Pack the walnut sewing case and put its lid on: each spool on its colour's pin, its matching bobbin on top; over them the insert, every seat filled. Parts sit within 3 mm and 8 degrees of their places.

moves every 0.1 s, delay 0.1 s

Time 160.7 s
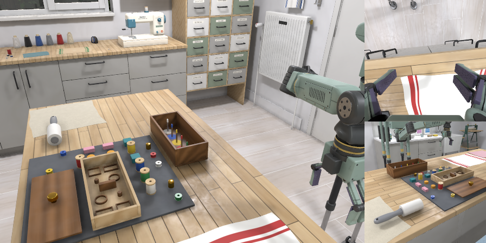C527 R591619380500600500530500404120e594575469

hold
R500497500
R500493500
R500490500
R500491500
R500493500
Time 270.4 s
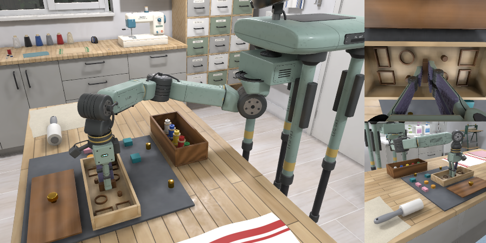C527 R445636418500600500459500591012e478591500

hold
hold
hold
hold
R501491501
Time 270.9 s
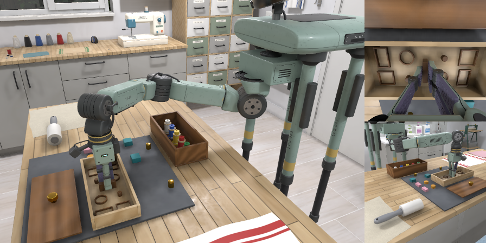C527 R445636418500600500460500591012e478591500

R504481505
R512474516e504480519
R521472528e505477533
R526474536
R530476541
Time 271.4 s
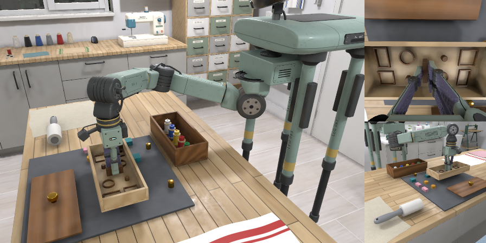C527 R452625426499600500459500591012e479584508

R531478542
R532479542
R532483543
R532486544
R533489545
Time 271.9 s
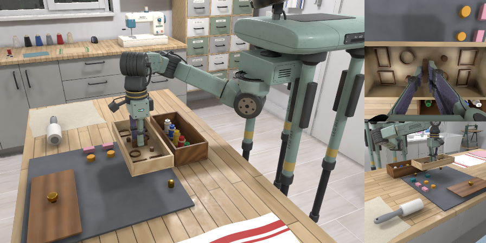C527 R468615449499600500459500591012e485578532

R533491544
R533494545e530490546
R533496544e533491545
R534498546
R533499545
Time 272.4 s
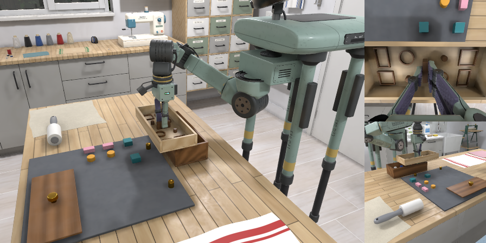C527 R486612474499600500459500591012e498575557

R531502542e541499540
R527505535e540498534
R518510523e525505522
R507514511
R501510503
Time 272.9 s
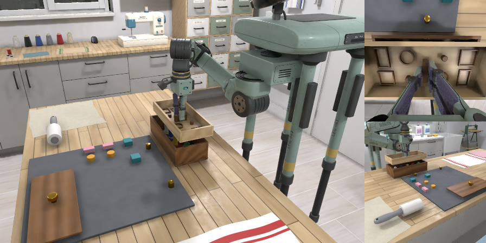C527 R499616491499600500459500591012e516578576

hold
hold
hold
hold
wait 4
R496500498
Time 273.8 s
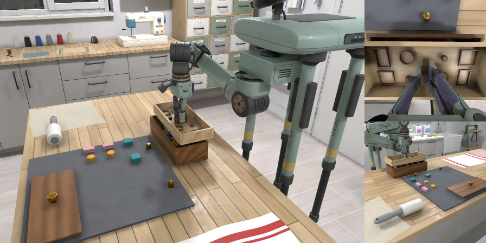C527 R499618492500600500459500591012e517579577

R492501496
R490501496
R492500497
R495499498
hold
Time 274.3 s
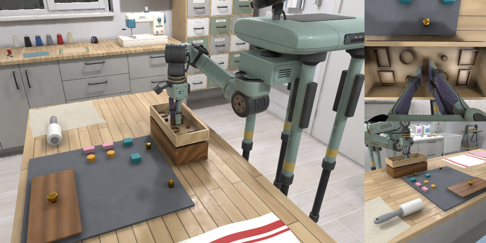C527 R495618490500600500459500591012e515579576

hold
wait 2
R501499500
R501500500
R500502500
R500504500
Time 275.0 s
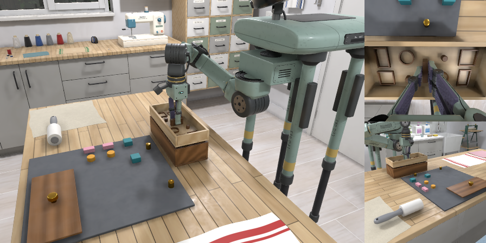C527 R495618490500600500459500591012e514579575

R500505500
R500503500
hold
hold
R500492500
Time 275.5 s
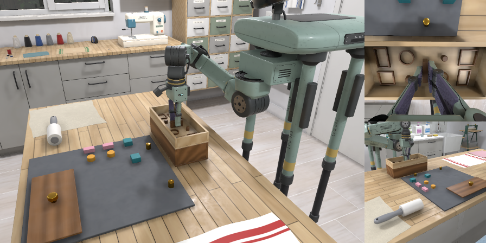C527 R495621490500600501460500591012e514580576

R500485500
R500481500
R502483500
R511486504
R521490509
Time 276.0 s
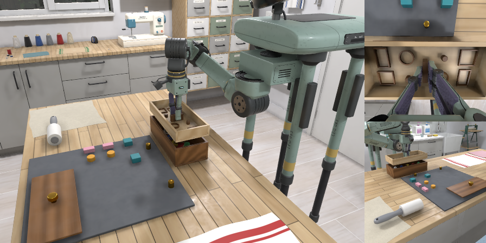C527 R496613490500600500459500591012e515577575

R529494513
R531498514
R525499511
R517499508e516497508
R508500504e512495505
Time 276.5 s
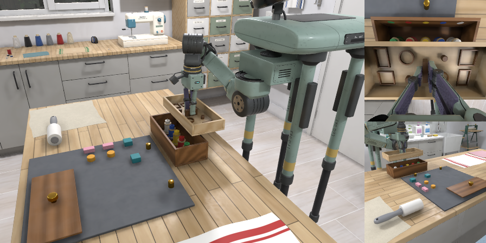C527 R510611496499600500459500591012e524578581

hold
R500499500
hold
hold
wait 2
R495501498
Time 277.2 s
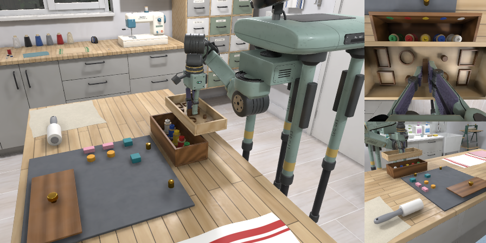C527 R511612497500600500459500591012e527576582

R489503495
R482506492
R476507490
R475508489
R476508489
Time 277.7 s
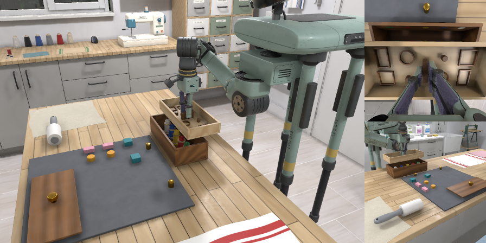C527 R504614494501600500459500591012e522576579

R482506492
R489503495
R494500498
hold
hold
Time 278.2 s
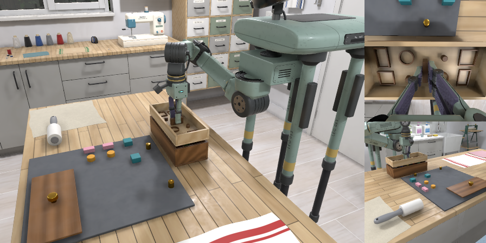C527 R495618490500600500459500591012e516576576

R501499500
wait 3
R500499500
R500500500
R500502500501500500500
R500504500
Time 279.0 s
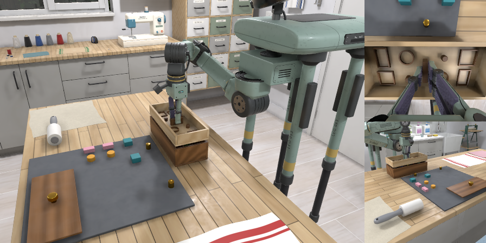C527 R495618490500600500459500591012e516576576

R500504500
R500504500
R500503500
hold
hold
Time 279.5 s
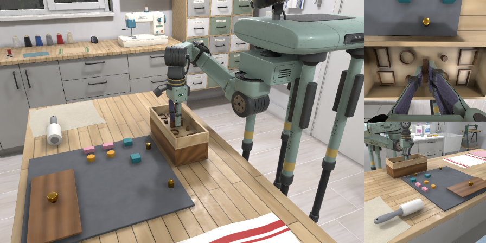C527 R495621490500600501460499591012e516577576

R500500500500500500511
hold
hold
hold
hold
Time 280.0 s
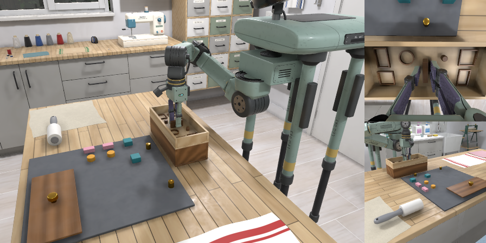C527 R495621490500600501460499591023e516577576

hold
R500492500500500500509
R499482500
R494473497
R487470494
R474479489
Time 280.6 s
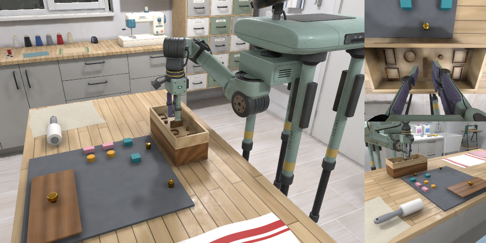C527 R494613490500600501460499591032e516574574

R462491485
R456503483
R459511484499500500500
R468519487
R477525491
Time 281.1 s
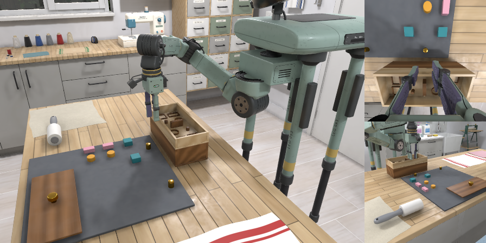C527 R473611481501600500460500591032e506571563

R487528495
R494527498
R498523499
R500517500
R500510500
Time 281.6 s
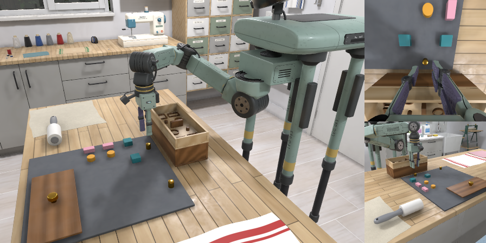C527 R468624479501600500459500591032e501577562

hold
hold
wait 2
R500508500
R500515500
R500522500
